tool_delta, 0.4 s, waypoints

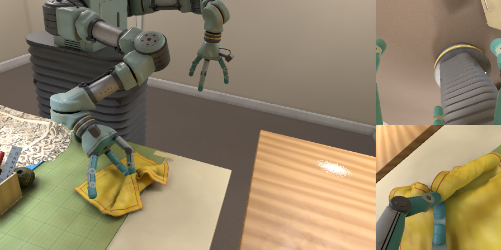R -96 480 557, 76 47 -45, -60 77 -22, 67, tips 0 -4 144, 94 55 129, -9 7 145. L 111 396 1026, 0 100 0, -30 0 -96, 142, tips 0 82 147, 71 -41 147, -71 -41 147. Camera 1273, 5 50 86, 99 -10 0

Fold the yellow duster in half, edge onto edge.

R505512485502507502485t500506496i500500500m511491493 L500500499500500500500
